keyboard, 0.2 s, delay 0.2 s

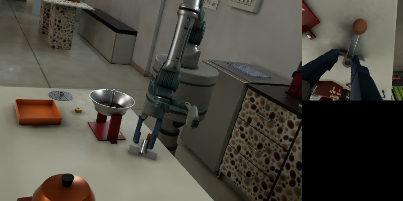R 113 541 978, -10 89 -45, 97 0 -22, 38. Camera 580, 8 35 93, 98 -22 0

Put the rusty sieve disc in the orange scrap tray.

> d2 r29 w14 z4
